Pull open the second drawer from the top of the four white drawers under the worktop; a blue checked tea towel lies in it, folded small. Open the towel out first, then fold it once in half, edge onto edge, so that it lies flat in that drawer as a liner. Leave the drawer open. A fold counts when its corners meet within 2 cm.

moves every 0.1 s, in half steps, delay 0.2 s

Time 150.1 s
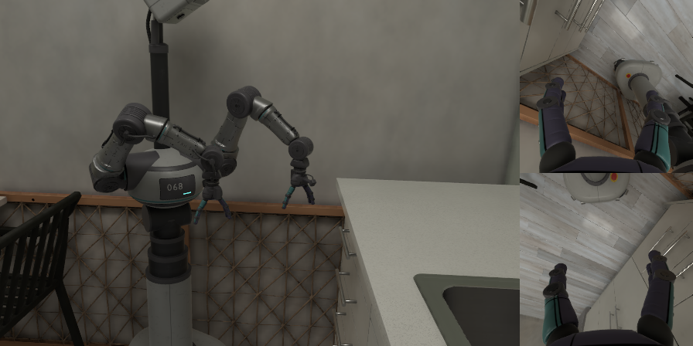C516 R470622552500600500587500549083t500450596i508549597m492549597e419556550 L532621581500600500413500451083t500550596i508451597m492451597e490548602

hold
L503506497501502497500t500496500i500504500m500504500
L508514493502506495500t500493500i500507500m500507500
L514528486502510488500t500490500i500510500m500510500
L522542478504516483500t500490500i500510500m500510500
L526552472504520479500t500491500i500511500m500511500
L529560469504522477500t500493500i500511500m500511500
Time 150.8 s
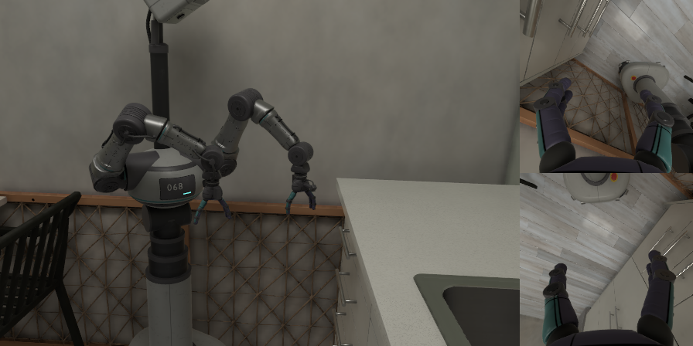C516 R470622552500600500587500549083t500450596i508549597m492549597e419556550 L535627578508600502410508458067t500540596i508461597m492461597e492551597

L530562468505522474500t500494500i500511500m500511500
L530562468505522474500t500495500i500510500m500510500
L530562468505522474500t500494500i500505500m500505500
L531562470506522476500t500493500i500504500m500504500
L533562470506524476500t500501500i500502500m500502500
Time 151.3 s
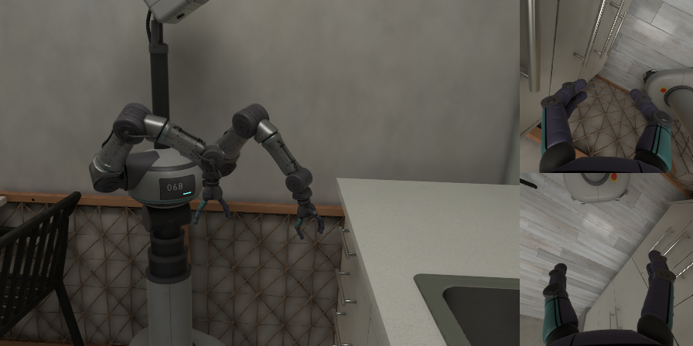C516 R470622551500600500587500549083t500450596i508549597m492549597e419556550 L544644570531595502408531478043t500530596i508476597m492476597e495563585

L533562470507524474500t500492499i500510498m500510498
L529560471506522476500t500498500i500501500m500501500
L527556472504520479500t500496500
L523544478503516481500
L516530485503512486500i500498500m500498500
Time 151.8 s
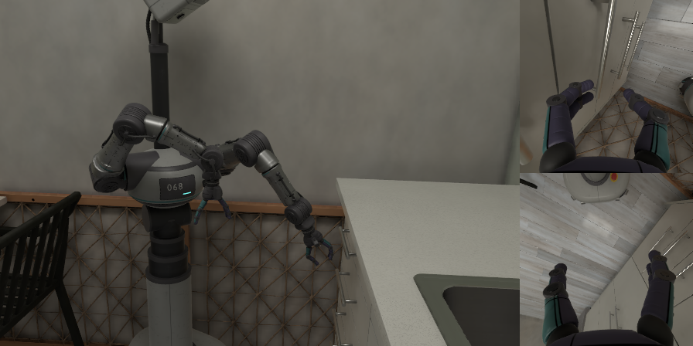C516 R470622551500600500587500549083t500450596i508549597m492549597e419556550 L553660561552586498414552500033t500524596i508480597m492480597e496581573

L508518493
L503506497501502497500
hold
hold
hold
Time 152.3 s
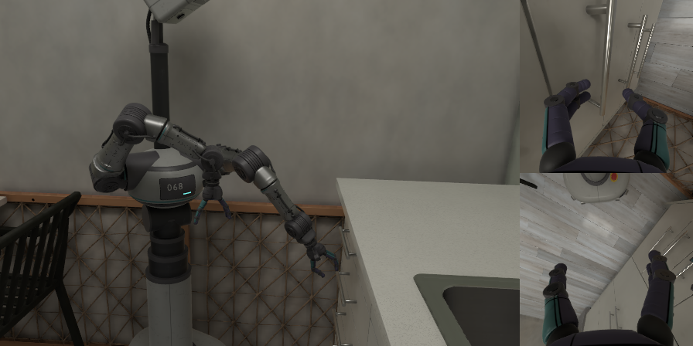C516 R470622551500600500587500549083t500450596i508549597m492549597e419556550 L555665559557582497418557505034t500523596i508478597m492478597e495588571

hold
R499500498502506499500t500502500i500498500m500498500 L511512500
R498502494506512498500t500505500i500495500m500495500 L522528500
R497506488511518496500t500508500i500492500m500492500 L532540500
R498510484515526494500t500510500i500490500m500490500 L536544498
R497510482517530493500t500510500i500490500m500490500 L530544499
R497510482519532493500t500508500i500489500m500489500 L520540501
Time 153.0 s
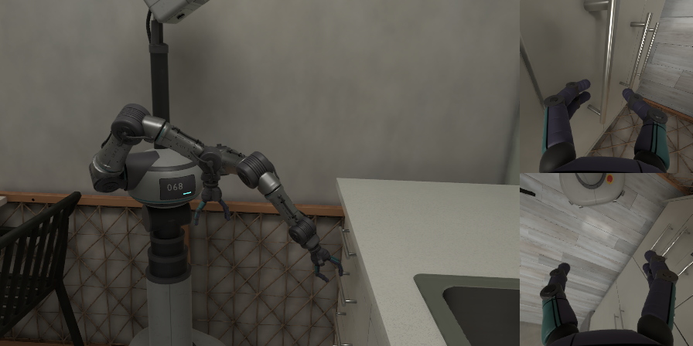C516 R470623550503600505592495539074t500457596i508542597m492542597e417557547 L560671559557582497418557505034t500523596i508478597m492478597e501597572

R497512482519532493500t500506500i500489500m500489500 L506534500
R496512480519532493500t500505500i500489500m500489500 L494528500
R496510480517532493500t500506500i500496500m500496500 L479516502498500501500
R497512482517532493500t500507500i500496500m500496500 L468504502499500503500
R497512482519532493500t500508500i500496500m500496500 L460500503
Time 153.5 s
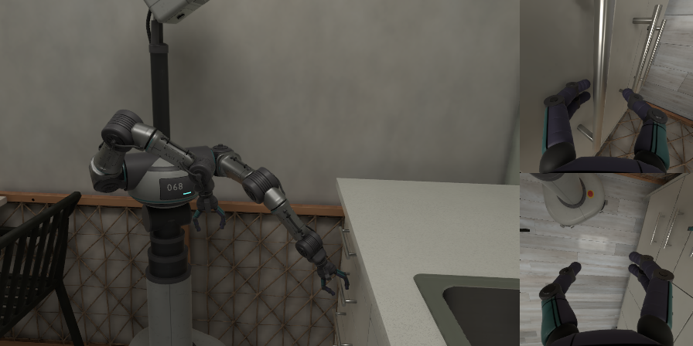C516 R469626545513597520598485508047t500468597i508526597m492526597e413560541 L563681559557582497418557505034t500523596i508478597m492478597e502605573

R494510481519532493500t500501499i500495499m500495499 L451498502500500504500
R495510483516532491500t500515496i500485496m500485496 L431496504500500506500i500504499m500505499
R495512483517532493500t500502500i500499500m500499500 L412496505500500506500i500505499
R494512481519532493500i500503501m500503501 L401496505500500506500i500506499m500506499
R497510482519532493500t500496501 L399496506501500508500i500506499m500506499
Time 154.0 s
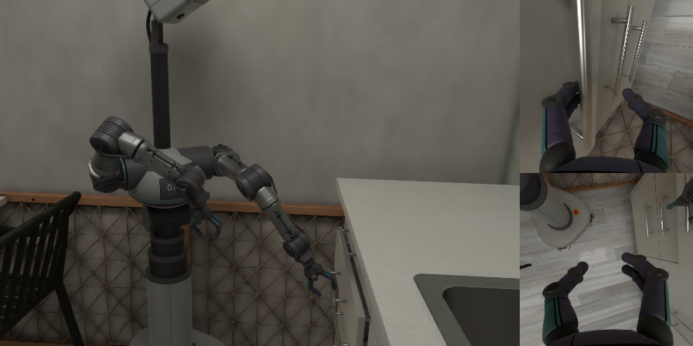C516 R468629540528592529595479475025t500480595i508516595m492516595e407564535 L549681560553584496416554505037t500523596i508474597m492474597e493599568

R498510484517530493500 L407496505501500508500
R497510486515528494500 L415498504500500506500
R497508486513526495500 L420498504500500506500e462478496
R497508486513524495500 L422498505500500506500i500501500e481472501
R497508486513524495500 L424498505500500506500m500501500e491472504
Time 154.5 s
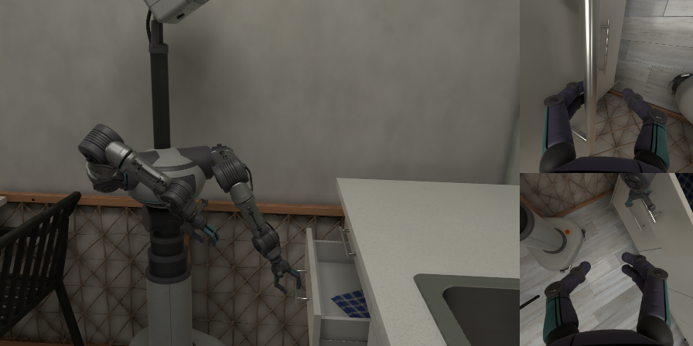C516 R468632535542584534582480447033t500477596i508522597m492522597e402568530 L524681561548588497412548505033t500523596i508479596m492479596e478592565

R497510486515526494500 L422490505501500508500i500501501e487470505
R496510484516530491500 L421480506502500510500e486462508
R497510482516532491500 L441454504500500511500i500501500m500502500e493440516
R495512483517532493500 L470426501501500513500e496420527
R497510486517528493500 L489422500501500514500m500499500e483424533
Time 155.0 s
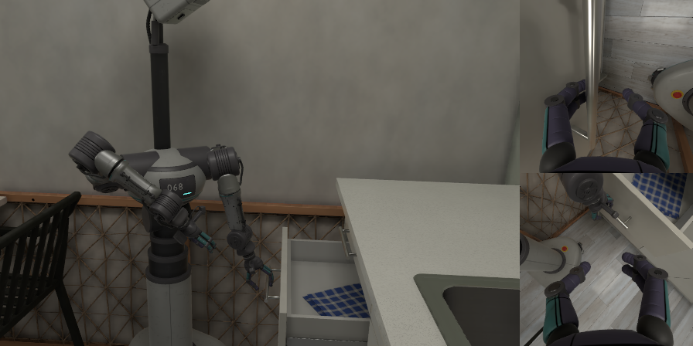C516 R467634531556576532564484425034t500477596i508522597m492522597e397572527 L503677562541591498409541506034t500523596i508478597m492478597e476581567

R497510488513524495500 L494432500501500513500i500499500e497434536
R497508488511522496500 L497436499499500509500
R499508487513524495500 L514434499501500513500
R499508486515526494500 L536430498501500519500i500499500
R497508488513522495500 L566448497503500523500
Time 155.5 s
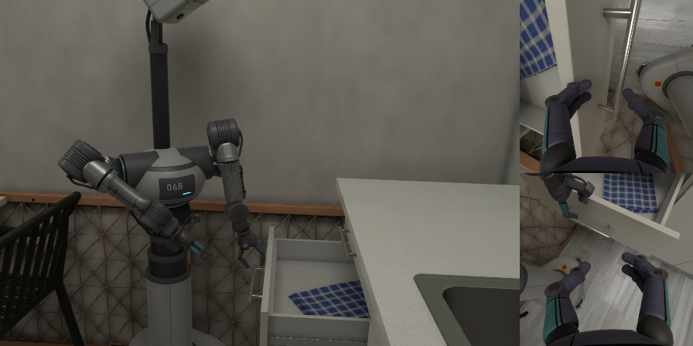C516 R466637527567569527543493410034t500477596i508522597m492522597e392577524 L500658562531595498405531506033t500523596i508479597m492478596e485562580

R499506492509516496500 L593476495503502523500
R500502496506510498500 L607496494501502523500
L610502495501500523500
L598524497501500519500
L577550499501500514500
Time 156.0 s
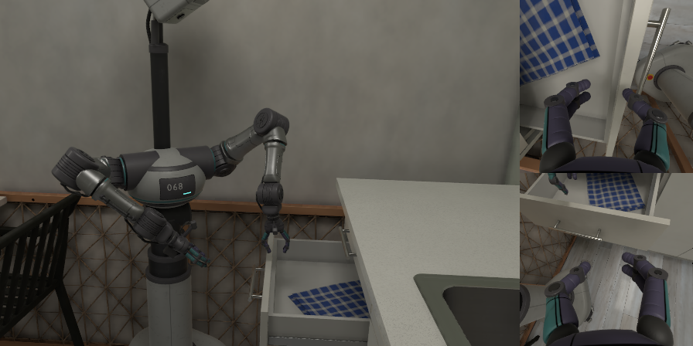C516 R466639524574564522528500404034t500477596i508522597m492522597e390579523 L525649561507600499400507506034t500523596i508478597m492478596e517570602

L545572499501502508500
L513582499e507554469
L472564500
L434534503
R498500501 L413514505
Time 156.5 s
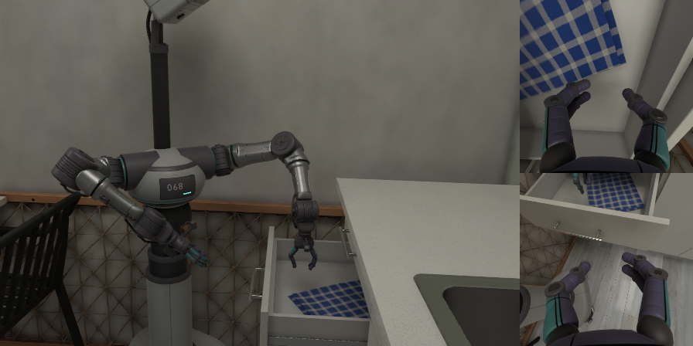C516 R466639524574564522528500404034t500477596i508522597m492522597e390579523 L534666560500600500400500506034t500523596i508478597m492478596e522585599

L410504506
L408500507
L403500506t500504500e441466444
L405498506t500504500e429468440
L407498505t500504500e419472442
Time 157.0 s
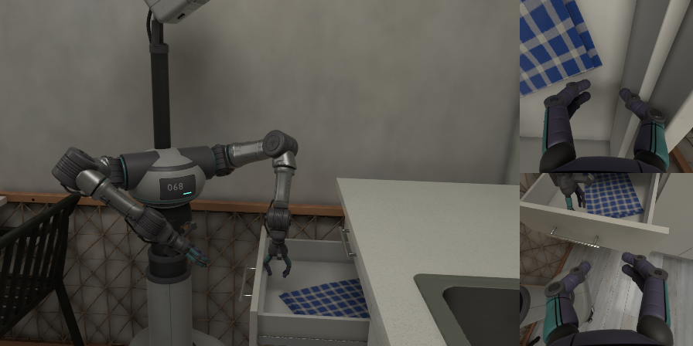C516 R466639524574564522528500404034t500477596i508522597m492522597e389579523 L511669562500600500400500507031t500520596i508478597m492478596e512577588

L407500505e407476445
L407500505t500504500e398484450
L410500506e394488461
L412500505t500504500e396494471
L425500506e415496482
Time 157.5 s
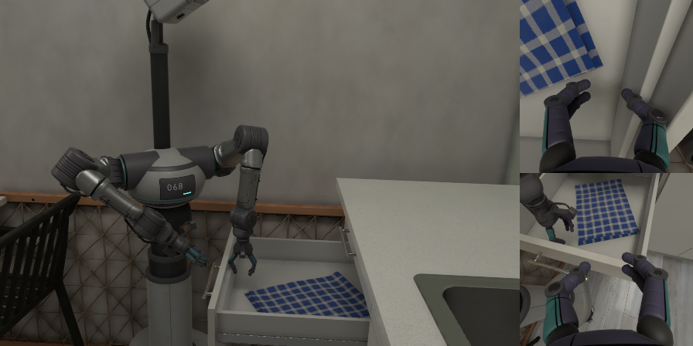C516 R466639524574564522528500404034t500477596i508522597m492522597e389579523 L484668563500600500400500507033t500523596i508478597m492478596e486571574

L444500505e441500491
L468500502t500499500e469500497
Le489500500
hold
Lt500499500
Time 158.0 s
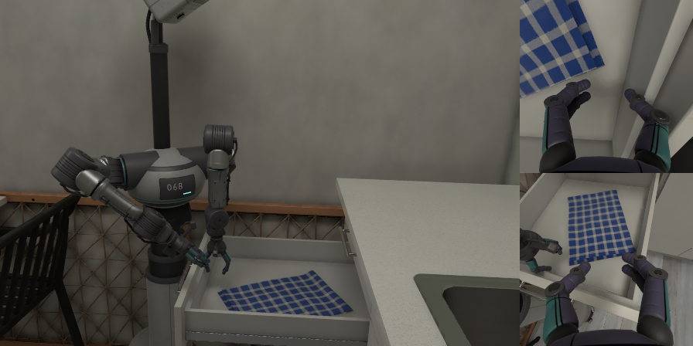C516 R466639524574564522528500404034t500477596i508522597m492522597e389579523 L471669564500600500400500507035t500525596i508478597m492478596e472570572

Lt500501500i500499500m500499500
L504500500501494502500i500498500m500498500
L509500501501488502500
L515500500500480500500
L522498502500472500500
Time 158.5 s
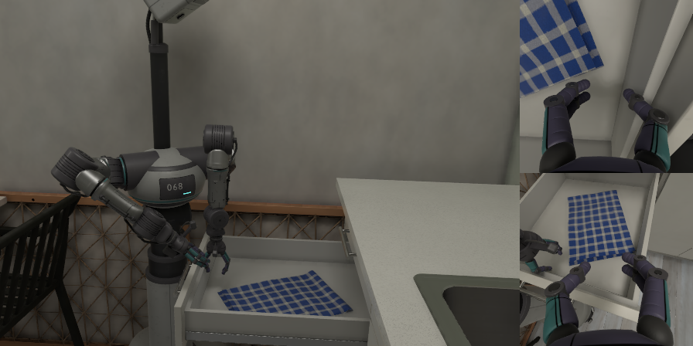C516 R466639524574564522528500404034t500477596i508522597m492522597e389579523 L472669564500600500400500503036t500524596i508477597m492477596e474571572

L526500500500468500500
L526502500500464500500
L521502498500462500500
L513504495500462500500
L509506494502462499500
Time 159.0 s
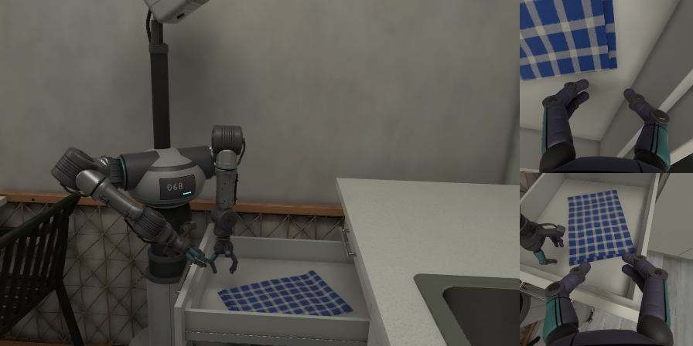C516 R466639524574564522528500404034t500477596i508522597m492522597e389579523 L478669564500600500404500472037t500525596i508476597m492476596e480571572

L504506494502462499500
L503506492500464500500
L503506492499464498500
L504506494502462499500
L503506492502462499500
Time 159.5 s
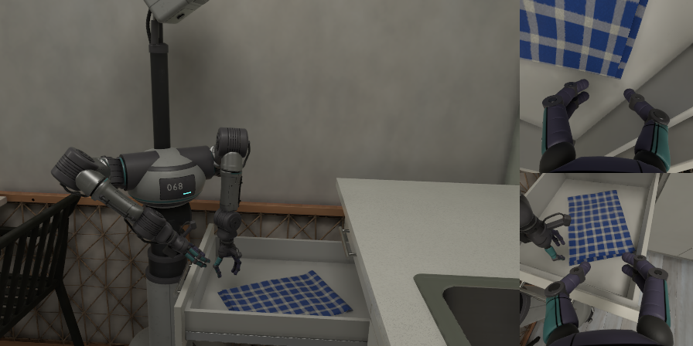C516 R466639524574564522528500404034t500477596i508522597m492522597e389579523 L480671562500600501420501440037t500525596i508476597m492476596e482573572

L503508492500464500500
L501508493500464500500
L503506492500462500500
L504506494500462500500
L504506494502462499500
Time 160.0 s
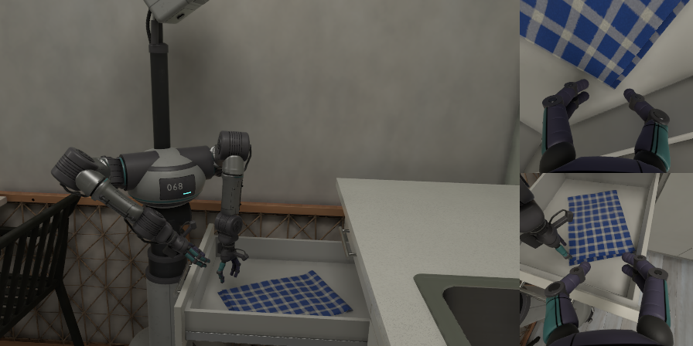C516 R466639524574564522528500404034t500477596i508522597m492522597e389579523 L481673560500600501443501418037t500525596i508476597m492476596e483575571

L503506492502464499500
L503508492500464500500
L503508492500462500500e510510498
L504506494500462500500e513510499
L504506494500462500500
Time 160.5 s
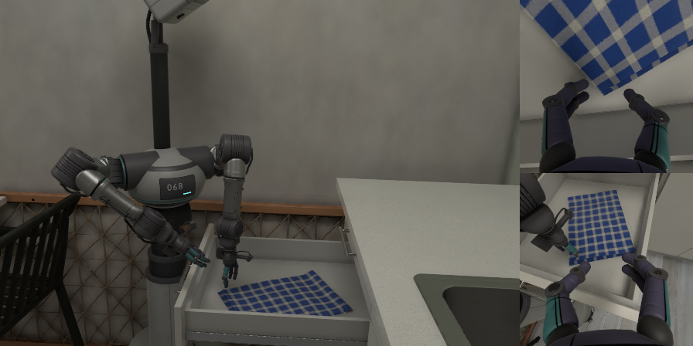C516 R466639524574564522528500404034t500477596i508522597m492522597e389579523 L482675558500600502475502403037t500525596i508476597m492476596e485578570

L503506492502464499500
L503506492502464499500e508510499
L503506492500462500500
L503506492500462500500
L504506494500466500500e508510499
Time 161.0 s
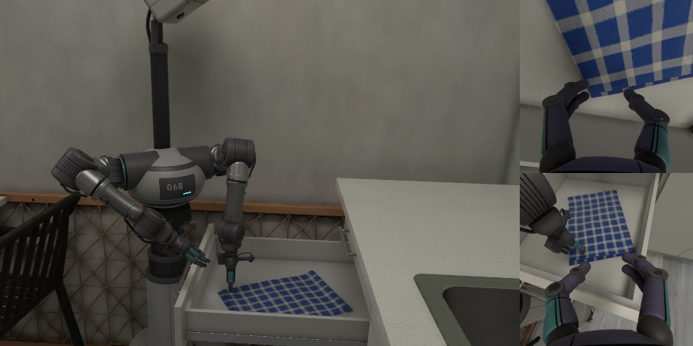C516 R466639524574564522528500404034t500477596i508522597m492522597e389579523 L483676556499600503511503401037t500525596i508476597m492476596e487580570

L502506495502470499500
L503512497500478500500
L500522500500490500500
L500518500500496500500
hold
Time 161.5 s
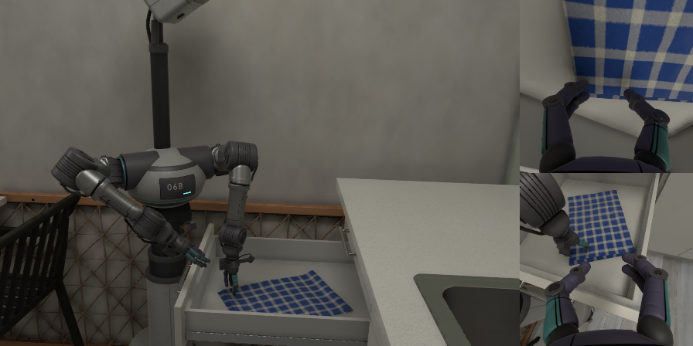C516 R466639524574564522528500404034t500477596i508522597m492522597e390579523 L484679555499600503537503407037t500525596i508476597m492476596e488584569

hold
L500500500
L500502500
hold
L500502500
L500504500
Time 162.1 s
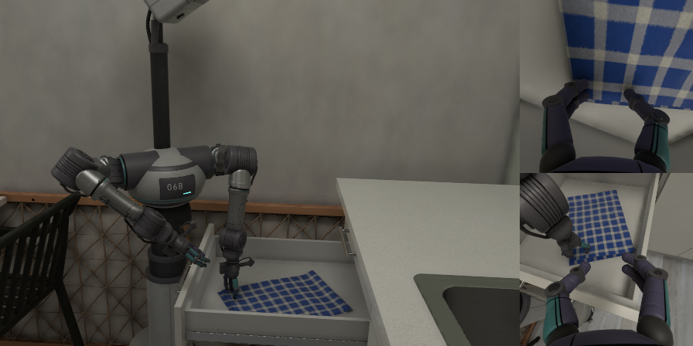C516 R466639524574564522528500404034t500477596i508522597m492522597e390579523 L484681555499600503538503408037t500525596i508476597m492476596e488585569

L500504500
L500504500
L500504500
L498504501
Le504504500
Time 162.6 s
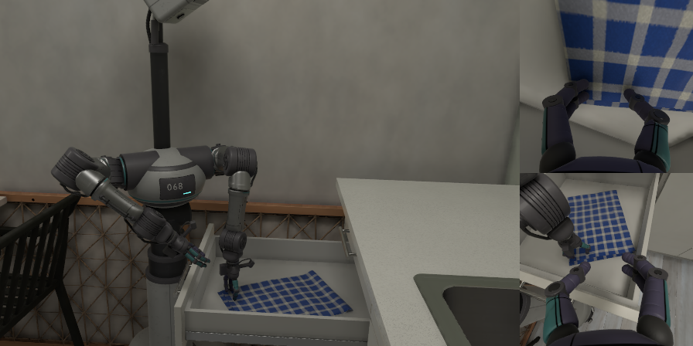C516 R466639524574564522528500404034t500477596i508522597m492522597e390579523 L484683555499600503538503408037t500525596i508476597m492476596e488586568

L501504502
hold
L500504500i500499500
L500506500
L500500500
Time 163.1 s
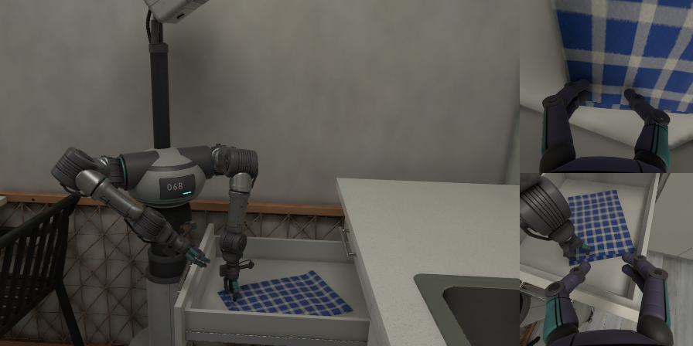C516 R466639524574564522528500404034t500477596i508522597m492522597e390579523 L484683555499600503538503407037t500525596i508476597m492476596e488587568

Lm500499500
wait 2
Lm500499501
hold
Lm500500501
Lt500496500i500504500m500504500
Lt500495500i500505500m500505500
Lm500505500
Lt500495500i500505500m500505500
Lt500495500i500505500m500505500
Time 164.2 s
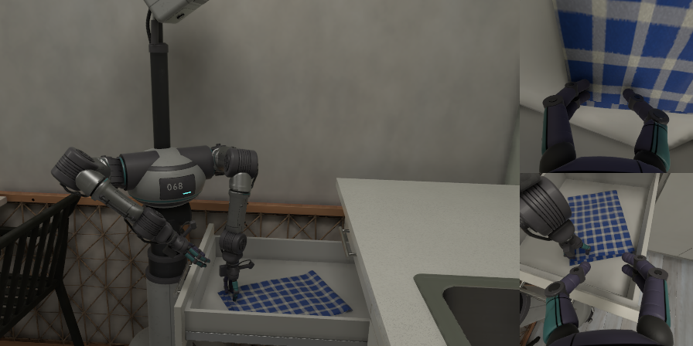C516 R466639524574564522528500404034t500477596i508522597m492522597e390579523 L484683555499600503538503407032t500522596i508478597m492479597e488587568

Lt500495500i500505500m500506500
Lt500495500i500505500m500506500
Lt500495500i500505500m500506500
Lt500495500i500505500m500506500
Lt500495500i500505500m500507500
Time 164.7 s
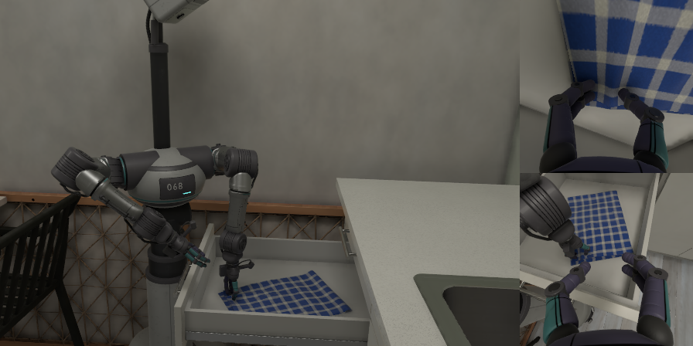C516 R466639524574564522528500404034t500477596i508522597m492522597e390579523 L484683555499600503538503407022t500518596i508484597m492484597e488587568

Lt500495500i500505500m500507499
Lt500494500i500506500m500508499
Lt500495500i500506500m500508499
Lt500495500i500506500
Lt500494500i500506500m500506500
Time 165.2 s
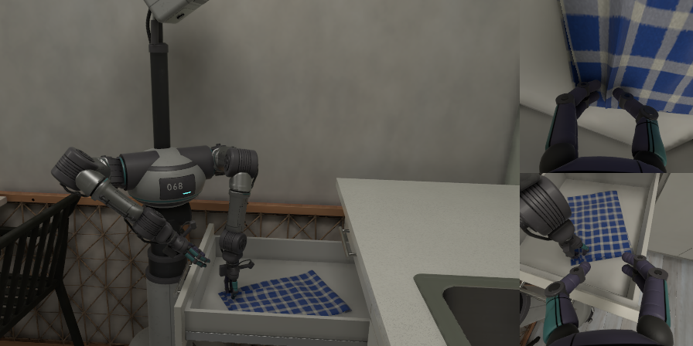C516 R466639524574564522528500404034t500477596i508522597m492522597e390579523 L484683555499600503538503407009t500511596i508490597m492490597e488587568

Lt500494500i500506500m500506500
Lt500494499i500507499m500506499
Lt500498499i500508499m500507499
Lt500495498i500505498m500505498
Lt500488494i500509495m500508496
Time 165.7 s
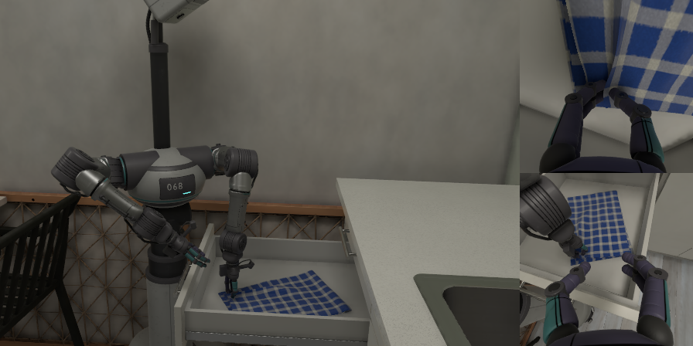C516 R466639524574564522528500404034t500477596i508522597m492522597e390579523 L484683555499600503538503407001t500508597i508496598m492496598e488586568

Lt500481490i500514492m500513493
Lt500479488i500516491m500514492
hold
hold
hold
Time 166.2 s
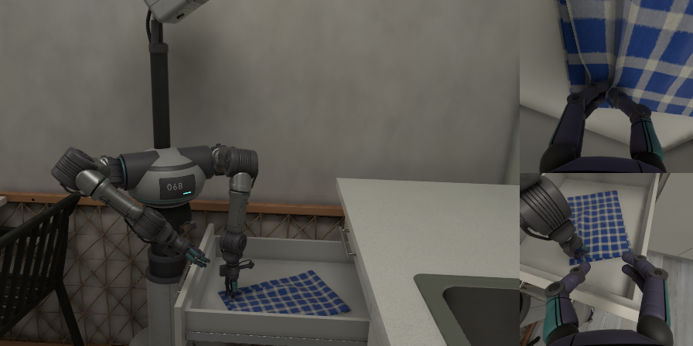C516 R466639524574564522528500404034t500477596i508522597m492522597e390579523 L484683555499600503538503407000t500506596i508498597m492498597e488587568

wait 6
L501500502
hold
hold
L498498501
hold
hold
hold
L500498500
hold
hold
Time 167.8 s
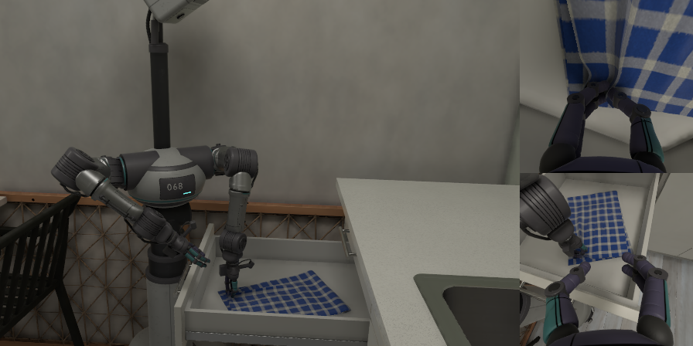C516 R466639524574564522528500404034t500477596i508522597m492522597e390579523 L484683555499600503538503407000t500506596i508498597m492498597e488586568

L506486498
L512468493
L518448486497498497500
L523430482493496494500
L527416481489492489500
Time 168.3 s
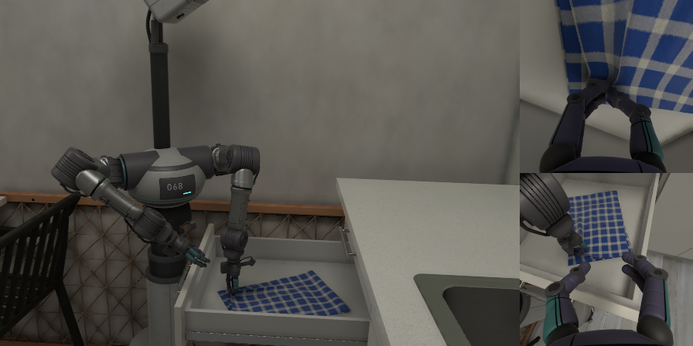C516 R466639524574564522528500404034t500477596i508522597m492522597e390579523 L485678554499600502538503408000t500506596i508498597m492498597e491581571

L529408480486490486500
L529404480483488485500
L529402482483488483500
L529402482483488485500
L527402483484490487500e484444552
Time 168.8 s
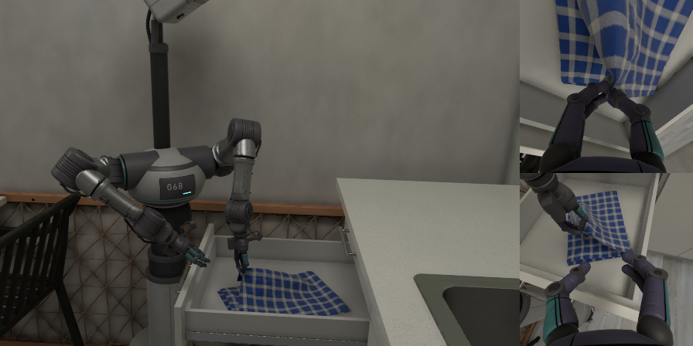C516 R466639524574564522528500404034t500477596i508522597m492522597e390579523 L493654548511599490545486412000t500506596i508498597m492498597e488562582

L527402487484492487500
L524402490482492488500
L523400493483492490500e506466562
L522400496485494489500e513472564
L523400499486494491500e516480562
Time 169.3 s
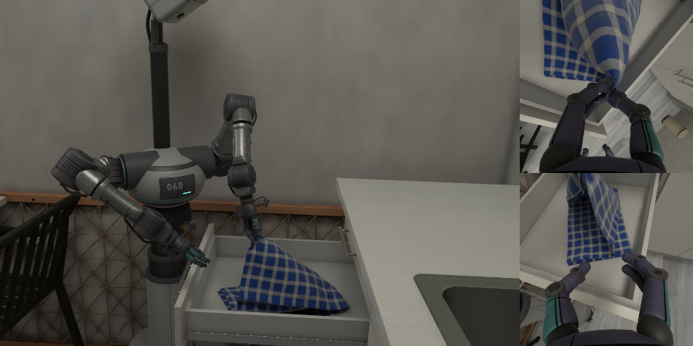C516 R466639524574564522528500404034t500477596i508522597m492522597e390579523 L500627544524594476550467420000t500506596i508498597m492498597e487549597

L520398501486494493500e522486560
L519398503486496493500e525492557
L519400505486496493500e529498551
L517400506486496493500e532506543
L517398506484498493500e533510534
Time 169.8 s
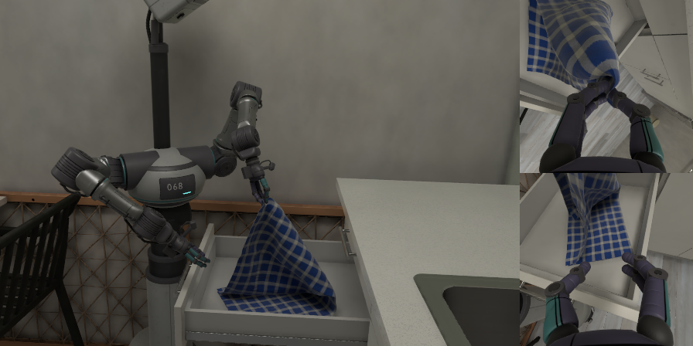C516 R466639524574564522528500404034t500477596i508522597m492522597e390579523 L506599544533588465551453428000t500506596i508498597m492498597e493545613

L519398505484498493500e530512522
L519398503486496493500e525512509
L517400504487496494500e521512498
L517400506487496494500e514510492
L517400506486496493500e505506485
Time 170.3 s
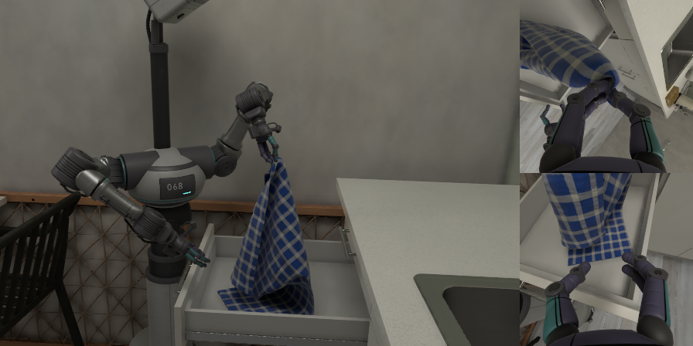C516 R466639524574564522528500404034t500477596i508522597m492522597e390579523 L511571545539580455549440437000t500505596i508498597m492498597e500548619

L517400506486496493500e490496480
L517404504486496493500
L515412505487496494500
L512432504490498496500
L508456503492498497500
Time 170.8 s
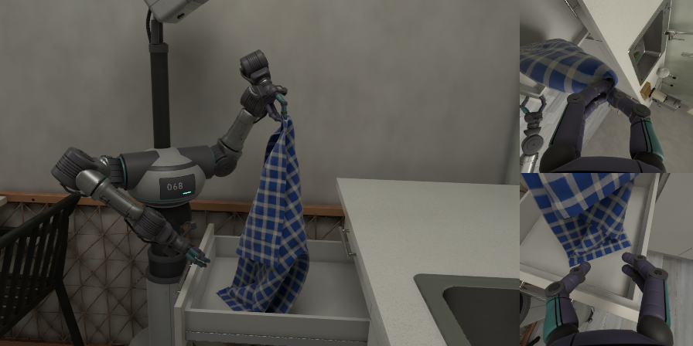C516 R466639524574564522528500404034t500477596i508522597m492522597e390579523 L517542547545571446548430447000t500505596i508498597m492498597e497547613

L504478500
L502492499
L500498500
hold
hold
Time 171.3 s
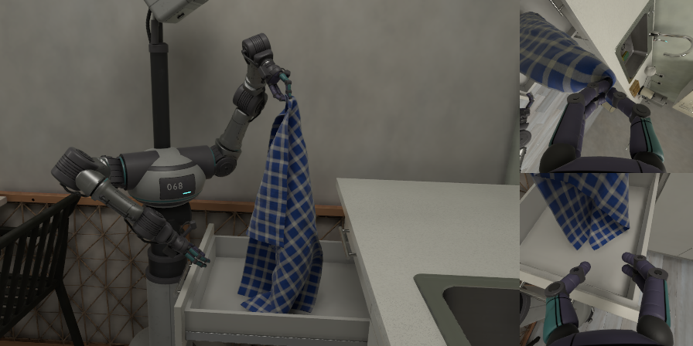C516 R466639524574564522528500404034t500477596i508522597m492522597e390579523 L518536547547568444547427450000t500505596i508498597m492498597e494547609

hold
hold
hold
hold
hold
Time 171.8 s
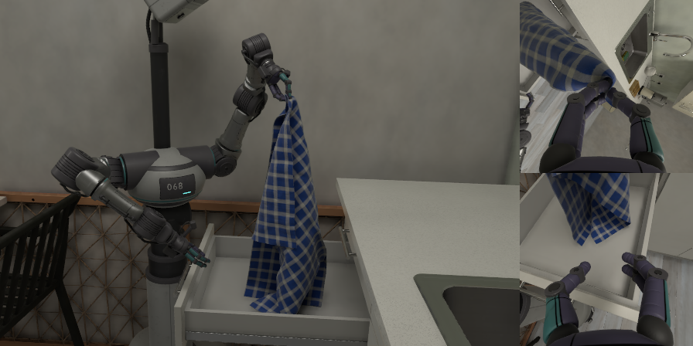C516 R466639524574564522528500404034t500477596i508522597m492522597e390579523 L518536547547568444547427450000t500505596i508498597m492498597e494547610

hold
hold
hold
hold
hold
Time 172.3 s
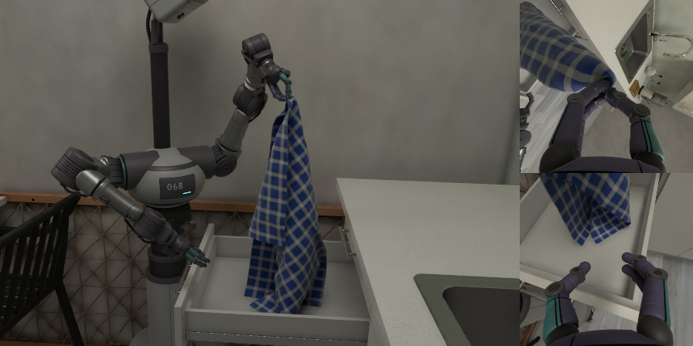C516 R466639524574564522528500404034t500477596i508522597m492522597e390579523 L518536547547568444547427450000t500505596i508498597m492498597e494547610

hold
hold
hold
hold
hold
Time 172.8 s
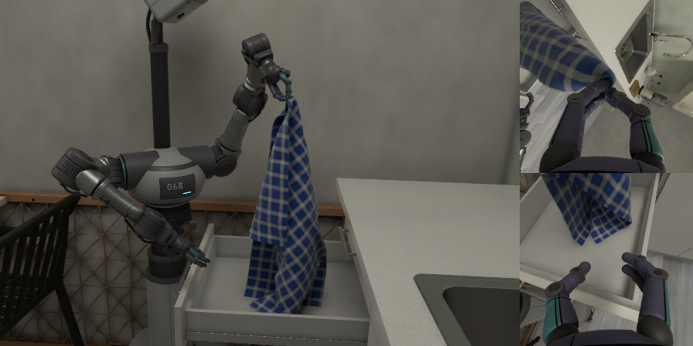C516 R466639524574564522528500404034t500477596i508522597m492522597e390579523 L518536547547568444547427450000t500505596i508498597m492498597e494547610

hold
hold
hold
hold
hold
hold
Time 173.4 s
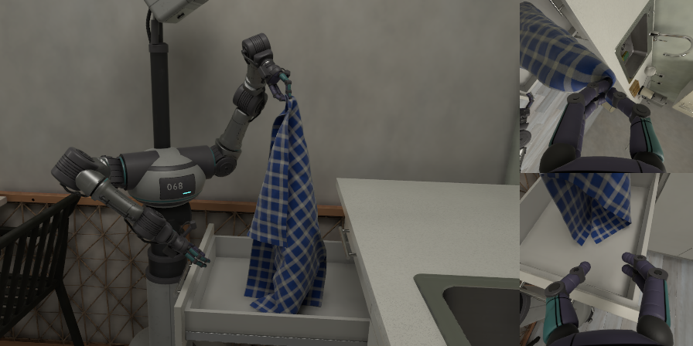C516 R466639524574564522528500404034t500477596i508522597m492522597e390579523 L518536547547568444547427450000t500505596i508498597m492498597e494547610

hold
hold
hold
R499498503502502495500 L500498500503504497500
R498496505504504490500 L500498500506510493500
R497494510508506482500 L498500501510516487500
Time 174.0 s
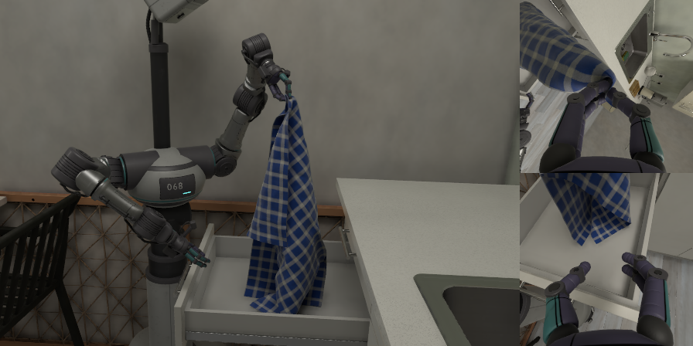C516 R466639525575563522528500404034t500477596i508522597m492522597e389580522 L518536547547568444546427449000t500505596i508498597m492498597e494547609

R498492512509508475500 L501500502512520482500
R496490512511508470500 L500498500516522481500
R496490512513510469500 L500498500518524480500
R496490512511510470500 L498500501518526480500
R496490512510508472500 L499500503515526479500
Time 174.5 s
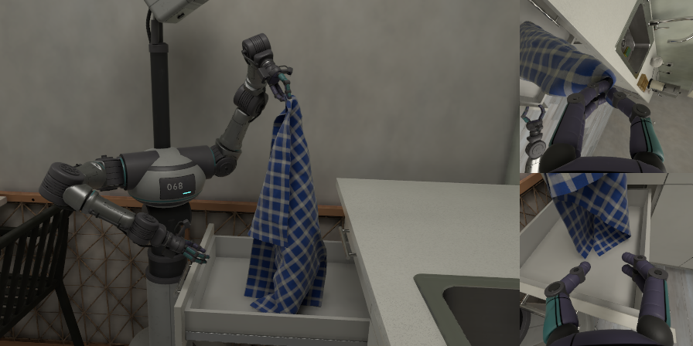C516 R466636527589542521521504402034t500477596i508522597m492522597e377595520 L518536546547568444523429433000t500505596i508498597m492498597e494547609

R497494510508506477500 L501498502515524479500
R498496505505504485500 L500498500517524478500
L500500500518526480500
R499498503501502497500 L500500500518526480500
L501500502518524480500
